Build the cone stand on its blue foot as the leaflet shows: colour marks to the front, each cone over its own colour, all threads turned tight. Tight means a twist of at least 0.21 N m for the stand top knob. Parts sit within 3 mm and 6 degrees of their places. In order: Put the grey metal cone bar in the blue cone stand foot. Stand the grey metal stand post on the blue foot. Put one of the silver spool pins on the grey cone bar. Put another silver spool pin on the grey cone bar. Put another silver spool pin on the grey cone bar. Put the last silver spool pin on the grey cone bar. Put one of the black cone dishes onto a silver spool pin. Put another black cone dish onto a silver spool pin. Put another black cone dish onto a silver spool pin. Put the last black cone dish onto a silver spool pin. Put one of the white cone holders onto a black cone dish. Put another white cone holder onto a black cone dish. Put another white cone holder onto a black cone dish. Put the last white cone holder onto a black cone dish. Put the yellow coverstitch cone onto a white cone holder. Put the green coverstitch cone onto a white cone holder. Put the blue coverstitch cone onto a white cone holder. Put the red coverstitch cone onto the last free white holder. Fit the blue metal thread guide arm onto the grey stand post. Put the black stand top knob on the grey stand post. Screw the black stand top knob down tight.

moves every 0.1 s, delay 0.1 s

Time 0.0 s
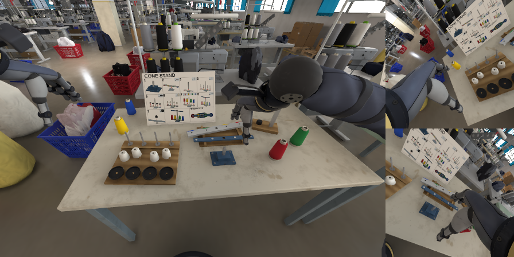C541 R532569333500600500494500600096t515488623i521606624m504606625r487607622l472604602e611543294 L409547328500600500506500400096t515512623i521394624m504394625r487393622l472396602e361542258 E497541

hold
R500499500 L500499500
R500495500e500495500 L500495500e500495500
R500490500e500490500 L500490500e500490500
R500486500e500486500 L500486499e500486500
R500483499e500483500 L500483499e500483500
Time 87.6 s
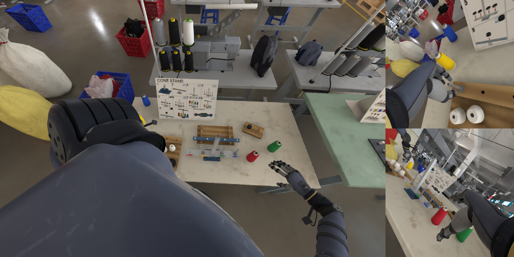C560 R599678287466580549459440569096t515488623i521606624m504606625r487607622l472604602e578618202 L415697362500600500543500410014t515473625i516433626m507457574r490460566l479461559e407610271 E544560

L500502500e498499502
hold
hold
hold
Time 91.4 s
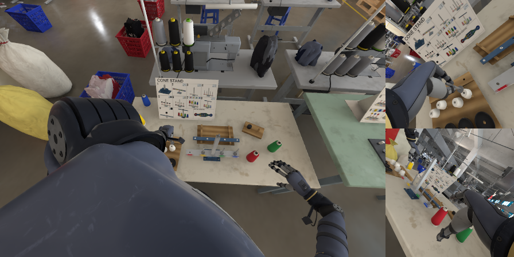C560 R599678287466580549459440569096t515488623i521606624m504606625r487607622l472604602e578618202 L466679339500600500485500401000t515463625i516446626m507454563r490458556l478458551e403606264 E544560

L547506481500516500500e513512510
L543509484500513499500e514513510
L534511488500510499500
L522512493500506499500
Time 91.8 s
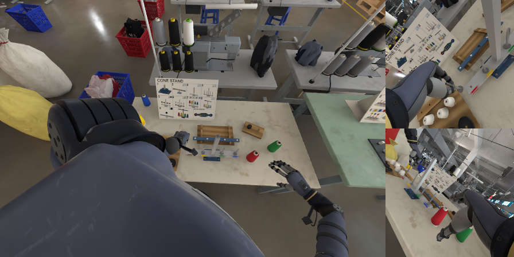C560 R599678287466580550459440569096t515488623i521606624m504606625r487607622l472604602e578618202 L486682331500600500463500407000t515463625i516446626m507454563r490458556l478458551e409612267 E544560

L511511497499503500500
L504508498
L501505500
L500502500500500499500
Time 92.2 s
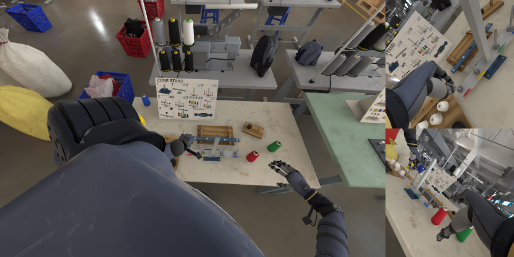C560 R599677287466580549459440569096t515488623i521606624m504606625r487607622l472604602e578618202 L491686329500600500459500409000t515463625i516446626m507454563r490458556l478458551e414615268 E544560

hold
hold
hold
L499500500
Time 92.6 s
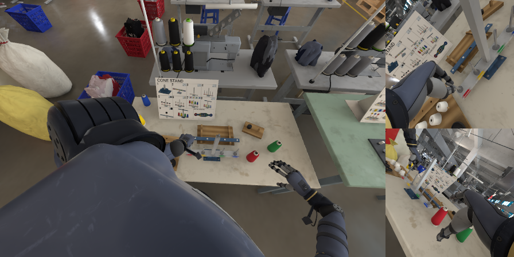C560 R599677287466580549459440569096t515488623i521606624m504606625r487607622l472604602e578618202 L491687330500600500459500409000t515463625i516446626m507454563r490458556l478458551e414615268 E544560

hold
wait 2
L501501501
L502502502
L501504501
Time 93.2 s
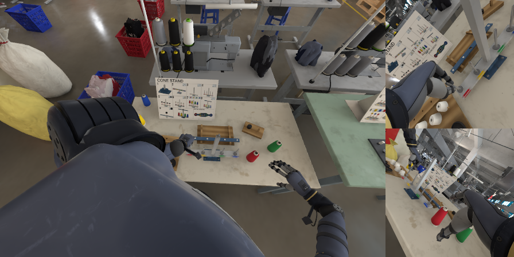C560 R599677287466580550459440569096t515488623i521606624m504606625r487607622l472604602e578618202 L491687330500600500459500409000t515463625i516446626m507454563r490458556l478458551e414615268 E544560

L500506500
L500507500
L500506500
L500506499
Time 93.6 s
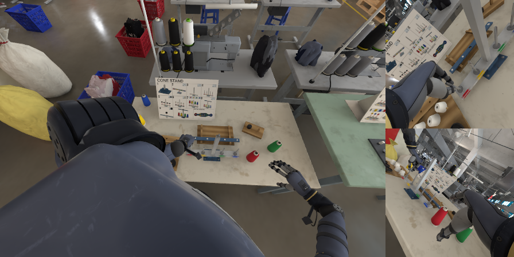C560 R599677287466580549459440569096t515488623i521606624m504606625r487607622l472604602e578618202 L491689330500600500459500409000t515463625i516446626m507454563r490458556l478458551e415615268 E544560

L500507499
L500506499
L500503498
L499502499
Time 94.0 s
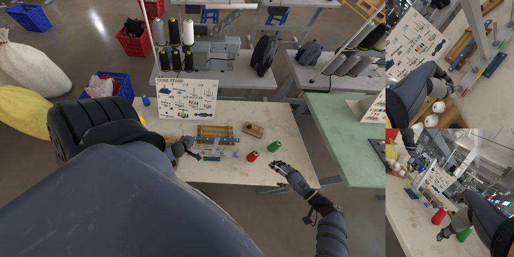C560 R599677287466580549459440569096t515488623i521606624m504606625r487607622l472604602e578618202 L491692330500600500459500409000t515463625i516446626m507454563r490458556l478458551e416616268 E544560

L499501499
hold
hold
Lt502492498i501507498r500499500
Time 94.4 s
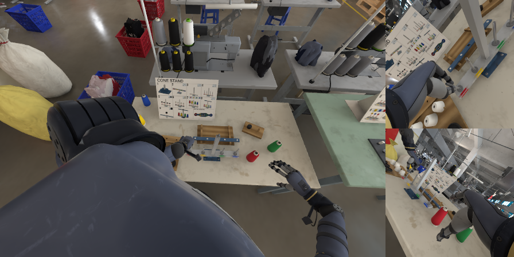C560 R599677287466580549459440569096t515488623i521606624m504606625r487607622l472604602e578618202 L491693329500600500459500409000t515463625i516446626m507454563r490458556l478458551e416616267 E544560

Lt501497499i501502499r500499500
L500500500t500501500i500499500r500501500
Lt500502500i500498500r500501500
Lt500503500i499497500
Lt500504500i499496500
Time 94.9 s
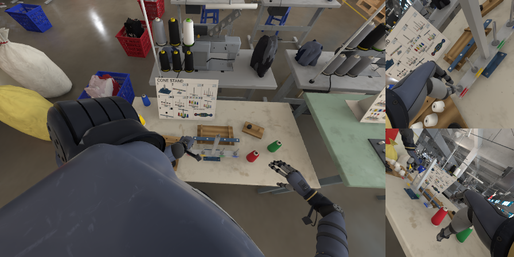C560 R599677287466580550459440569096t515488623i521606624m504606625r487607622l472604602e578618202 L491693329500600500459500409001t515465625i516444626m507454563r490458556l478458550e416616267 E544560

Lt500510500i499488499m500502504r500500503l501502502
Lt500507500i499490500m500501504r500501503l501502505
Lm500500506r500501507l500501504
Li500498500m500500503l500501506
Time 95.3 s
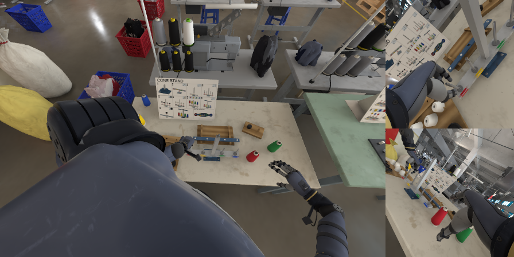C560 R599677287466580550459440569096t515488623i521606624m504606625r487607622l472604602e578618202 L491693329500600500459500409014t515473625i515434626m507456566r490459559l479460554e416616267 E544560

Lm500502505
Lm499502504r500500502l501501504
Lm499500505r500500502
Lt500499500m500500502
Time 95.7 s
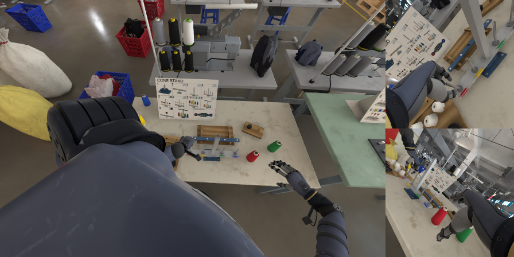C560 R599677287466580549459440569096t515488623i521606624m504606625r487607622l472604602e578618202 L491693329500600500459500409014t515474625i515433626m506458572r490459564l479461559e416616267 E544560

L500498500m500499502r500500502
L500492500
L500486500
L500482500
